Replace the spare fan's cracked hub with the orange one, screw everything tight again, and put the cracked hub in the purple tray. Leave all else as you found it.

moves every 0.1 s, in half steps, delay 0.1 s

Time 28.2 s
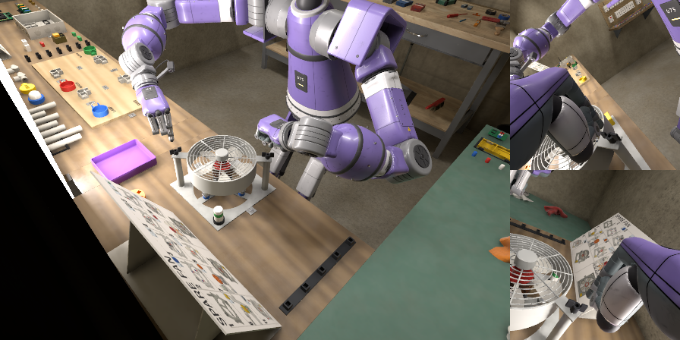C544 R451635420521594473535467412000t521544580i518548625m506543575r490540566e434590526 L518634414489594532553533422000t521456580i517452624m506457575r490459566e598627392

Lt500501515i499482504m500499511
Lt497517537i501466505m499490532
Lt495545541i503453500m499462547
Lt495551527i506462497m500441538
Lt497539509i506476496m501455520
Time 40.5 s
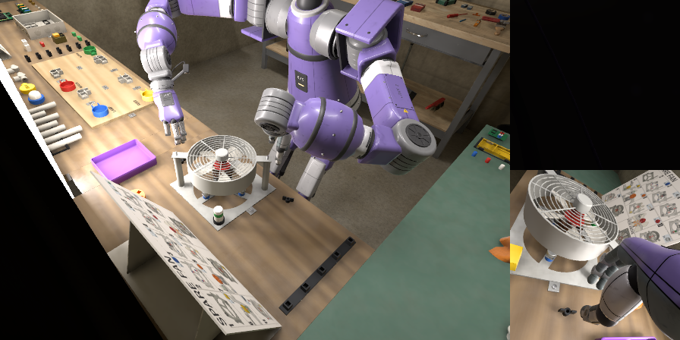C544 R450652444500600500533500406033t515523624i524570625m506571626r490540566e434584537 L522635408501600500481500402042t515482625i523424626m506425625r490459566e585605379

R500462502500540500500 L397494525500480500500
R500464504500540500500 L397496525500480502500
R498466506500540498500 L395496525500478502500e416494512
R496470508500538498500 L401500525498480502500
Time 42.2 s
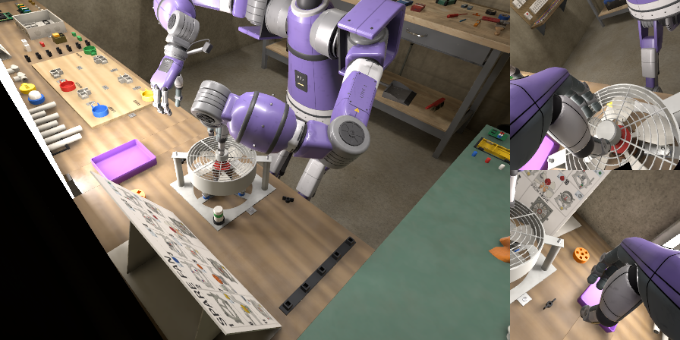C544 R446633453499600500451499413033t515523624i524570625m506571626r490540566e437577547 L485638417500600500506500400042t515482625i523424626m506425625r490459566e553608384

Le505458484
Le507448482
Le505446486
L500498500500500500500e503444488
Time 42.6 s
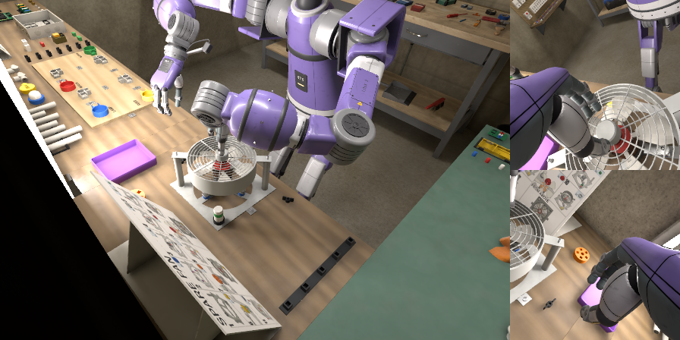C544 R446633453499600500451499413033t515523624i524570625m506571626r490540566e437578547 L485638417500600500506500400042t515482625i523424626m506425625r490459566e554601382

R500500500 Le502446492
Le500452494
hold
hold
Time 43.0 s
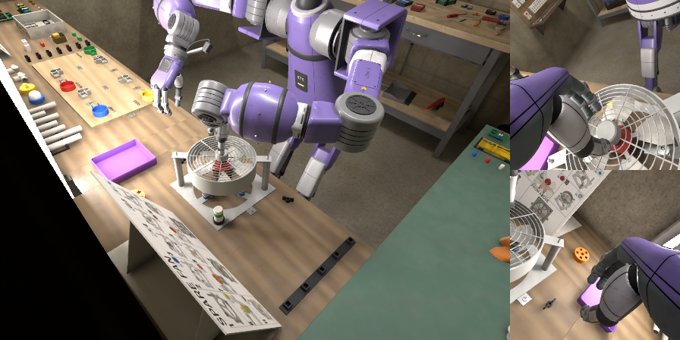C544 R446633453499600500451499413033t515523624i524570625m506571626r490540566e437577547 L485637417500600500506500400042t515482625i523424626m506425625r490459566e554590380

hold
L500518500t500497500i500502500
L500534500t500498500m500502500e502512500
L500540500e498514502
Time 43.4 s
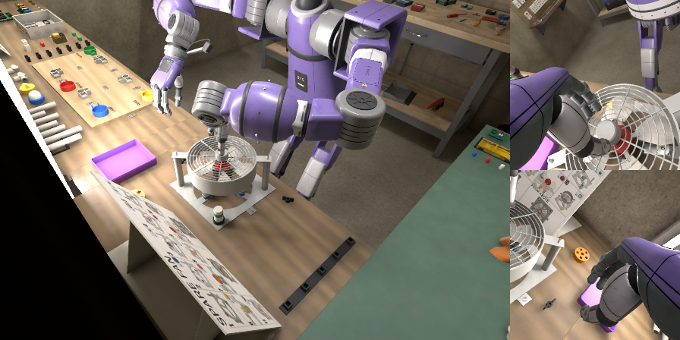C544 R446633453499600500451499413033t515523624i524570625m506571626r490540566e437577547 L485639417500600500506500400042t515481625i523424626m506425625r490459566e554589380

L500532498e500512502
L500520500
hold
L500500500
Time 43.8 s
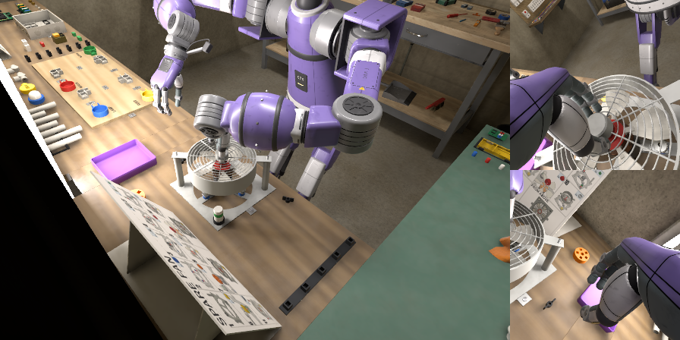C544 R446633453499600500451499413033t515523624i524570625m506571626r490540566e437577547 L485646417500600500506500400039t515480625i523426626m506426625r490459566e554592380

Lt500497500i500504500m500503500
Lt500495500i500506500m500505500
Lt500495500i500506500
Lt500498500i500507500m500505500
Lt500498499i500502499m500501499
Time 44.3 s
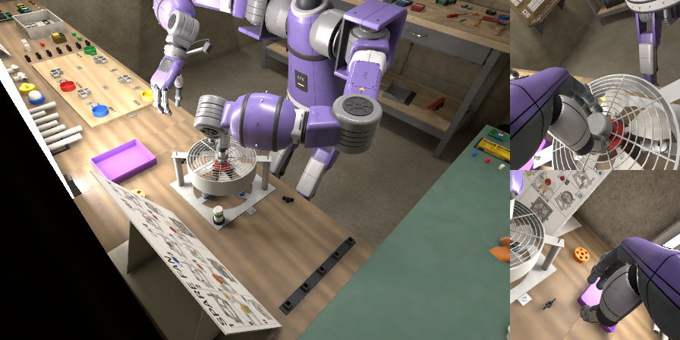C544 R446633453499600500451499413033t515523624i524570625m506571626r490540566e437577547 L485646417500600500506500400032t515477625i524431626m506430625r490459566e554592380

Lt501491498i500505499m500503499r500500499
Lt501482496i499507498m500505498r500500497
Lt502479494i499509497m500508497
Lt501481495i499510497r500500497
Lt502481495i499511497m500509497r500500497
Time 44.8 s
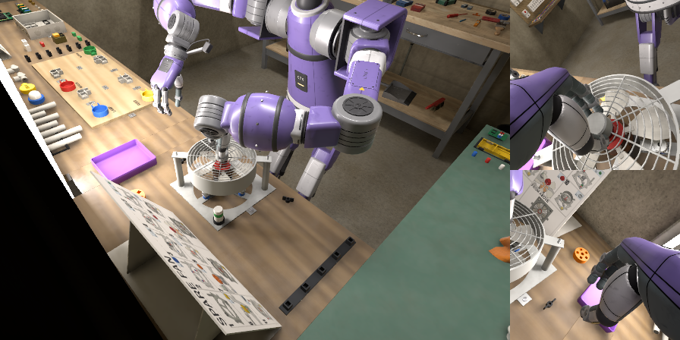C544 R446633453499600500451499413033t515523624i524570625m506571626r490540566e437577547 L485646417500600500506500400029t515475624i524432626m506431625r490459564e554592380

hold
Lr500500497
hold
Lt501481495r500499497
hold
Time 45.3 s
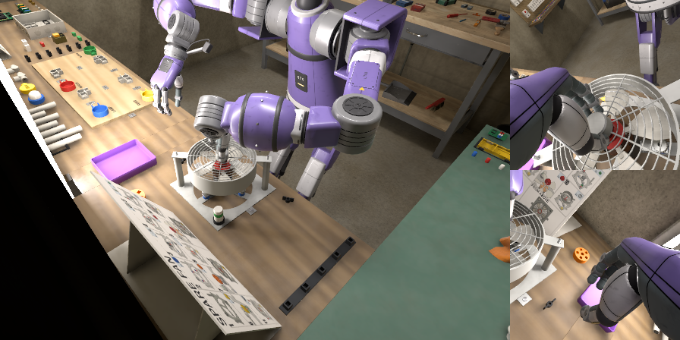C544 R446633453499600500451499413033t515523624i524570625m506571626r490540566e437577547 L485646417500600500506500400028t515475624i525432625m506432625r490459559e554592380

hold
Li498511497r500499498
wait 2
L500492502
L500486502
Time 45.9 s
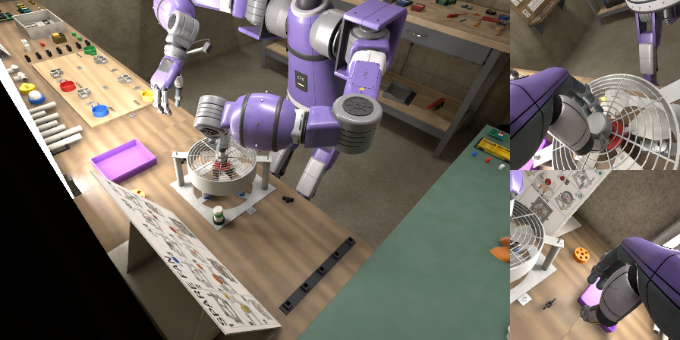C544 R446633453499600500451499413033t515523624i524570625m506571626r490540566e437577547 L485646417500600500506500400028t515475624i524432625m506432625r490458556e554592380

L500476500
L500466500
L500450500
L502440500500498500500
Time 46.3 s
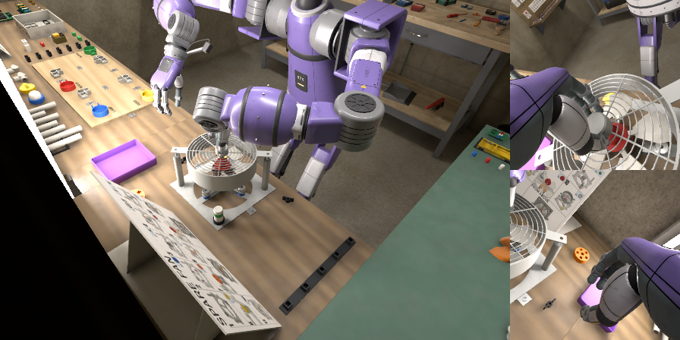C544 R446633453499600500451499413033t515523624i524570625m506571626r490540566e437577547 L485639417500600500506500400028t515475624i524432625m506431625r490458556e554589380

L506422496500492500500e514460493
L515416487500484500500e528456491
L540436466500478500500e561468485
L567464445502474500500e593484483
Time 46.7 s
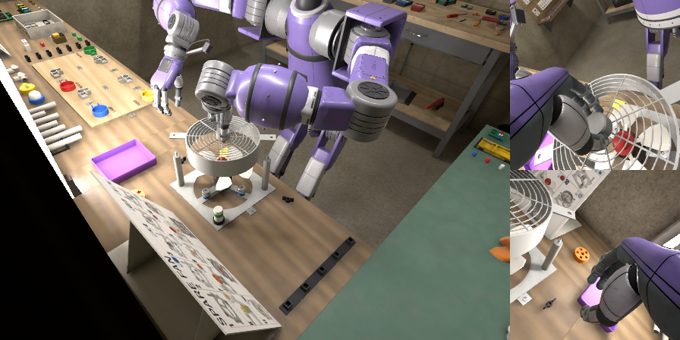C544 R446633453499600500451499413033t515523624i524570625m506571626r490540566e437578547 L489623414500600500516500401028t515475624i524432625m506431625r490458556e561581378

L583490432502474500500e609498487
R504500496500502500500 L585496428500474500500e610500495
R513504489502516498500 L587500428500476498500e604504501
R527502477502530498500 L585498430500476498500e599502509
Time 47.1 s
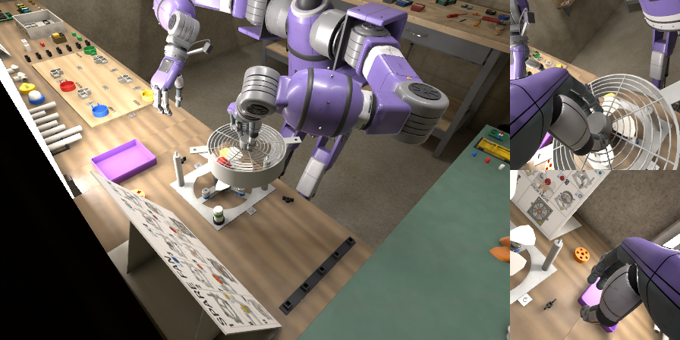C544 R447633452500600500447500415033t515523624i524570625m506571626r490540566e436577545 L507622399500600500534500406028t515475624i524432625m506431625r490458556e584581376

R535504470500536500500 L585500428500476498500e597502515
R534502466500538502500 L585500428500476500500e589500520
R535504470500538500500e495488404 L585502430500476500500
R535502470500538500500 L583498430500476500500t503481495r500499499
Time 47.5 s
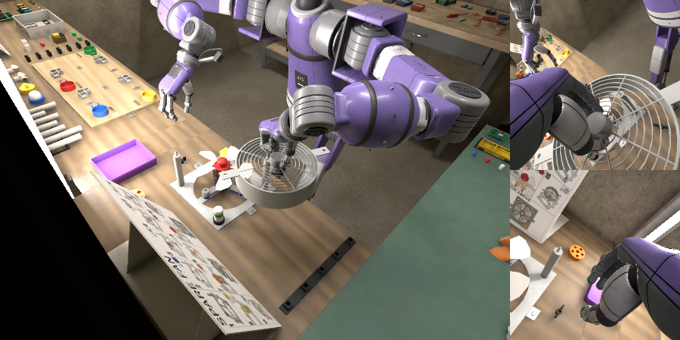C544 R454634447500600500429500430033t515523624i524570625m506571626r490540566e434576532 L522622386500600501549501413028t515475624i524432625m506431625r490458556e599582379

R535502470500538500500 L585496428500476498500
R535504470500538500500 L585500430500476498500
R532502468500538500500 L585500430500476500500
R534504468500538498500 L585500430500476500500
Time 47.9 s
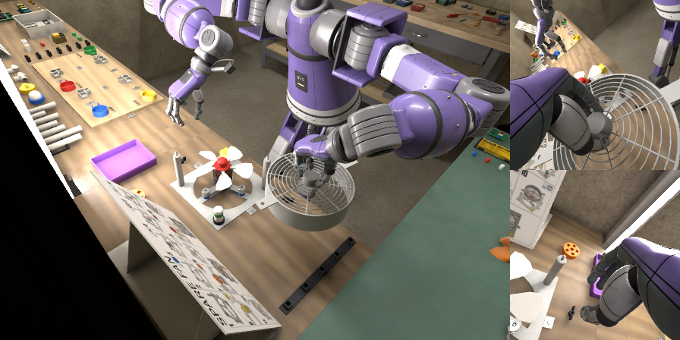C544 R460634440500600500412500452033t515523624i524570625m506571626r490540566e435575513 L540622371500600501563501423028t516475624i524432625m506432625r490457555e613582384

R533504470502538498500e526500415 L585500430500476498500
R535504470502540500500e532488414 L585498428498476498500
R535504470500538500500e540476418 L585498428498476498500
R534504468500538500500e542474424 L587498428500476500500
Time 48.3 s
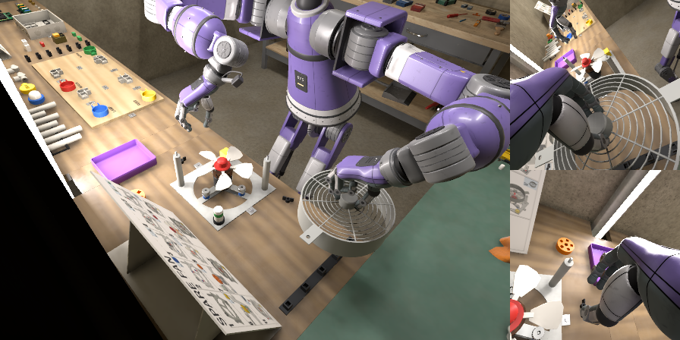C544 R467635434500600501402500479033t515523624i524570625m506571626r490540566e440574494 L557622356500600500576500435028t516475624i524432625m506432625r490457555e622583389

R533502470500538500500e543478432 L585500430500476500500
R533502470500538500500e549476434 L583500430500476498500
R533502470500538500500e549478440 L583500430498476498500
R535502470500538500500e549486444 L583502430498476500500
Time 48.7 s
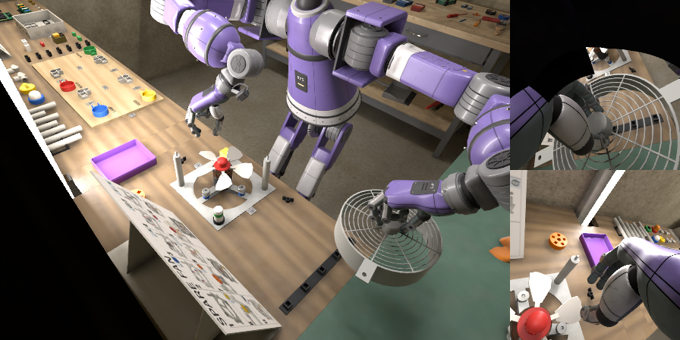C544 R474636428500600500400500506033t515523624i524570625m506571626r490540566e449569480 L575622341500600501586501449028t516475624i524432625m506432625r490457555e624583391

R535504470500538500500e547498448 L577520434500472500500
R533504470500538500500e544508454 L563540445500472498500
R531506472500538498500 L540572464500472498500
R529510475500536498500e532534464 L513598485498474498500
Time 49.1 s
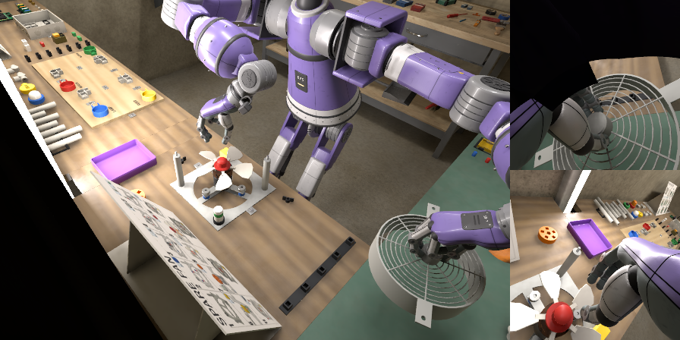C544 R481636421500600500406500533033t515523624i524570625m506571626r490540566e459568468 L590628329499600501594501467028t516475624i524432625m506432625r490457555e620583388

R521528481500524500500e521552473 L502610498498474498500
R511542489500510500500e509558484 L498606500498476500500
R504532496500504500500e504540494 L498598502500480500500
L496584502500486500500
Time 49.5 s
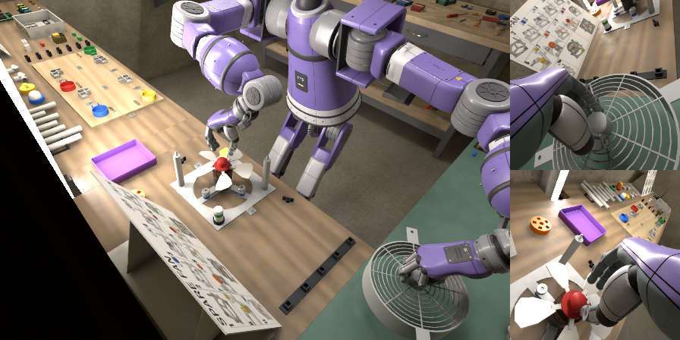C544 R485643418501600501412500548033t515523624i524570625m506571626r490540566e464579462 L592653328500600501599500486028t516475624i524432625m506432625r490457555e623587390

L498566500
L500552502
L498526500
hold
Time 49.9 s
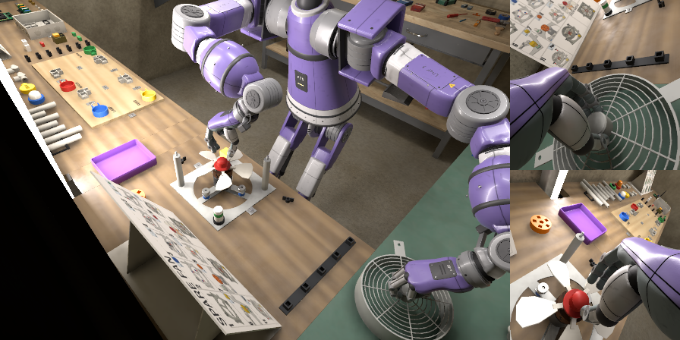C544 R485643418500600500412500548033t515523624i524570625m506571626r490540566e464579462 L591664328500600500599500489028t516475624i524432625m506432625r490457555e620590389

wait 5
R500500498
hold
hold
hold
R498522500e498524500
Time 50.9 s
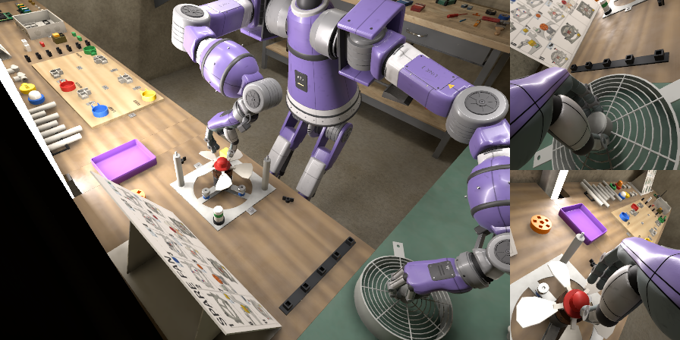C544 R485643417500600500412500548033t515523624i524570625m506571626r490540566e464579462 L591664328500600500599500489028t516475624i524432625m506432625r490457555e620590389

R496542500e494548502
R494550502e494558504
R496542500e498550504
R498526500e500530504
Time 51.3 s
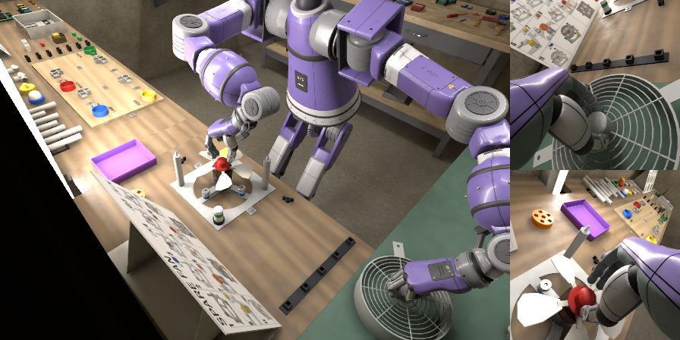C544 R484650418501600500412500547033t515523624i524570625m506571626r490540566e463587462 L591664328500600500599500489028t516475624i524432625m506432625r490457555e620590389

R500512500
hold
Rt500503500i500498500m500497500
Rt500505500i500496500m500495500
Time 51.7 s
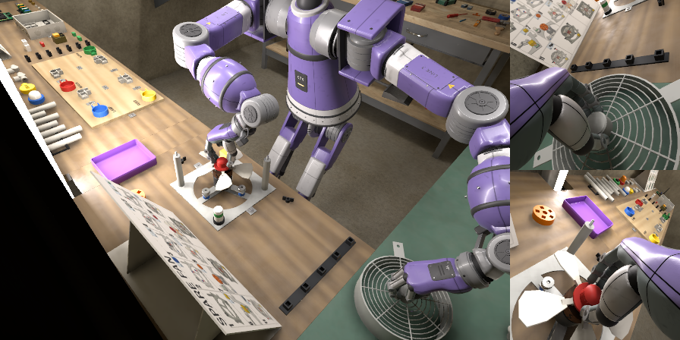C544 R484653418500600500412500547033t515523624i524570625m506571625r490540566e463591463 L591664328500600500599500489028t516475624i524432625m506432625r490457555e620590389

Rm500495500
Rt500499500i500496500m500494500
Ri500496500m500495500
Ri500496500m500499500
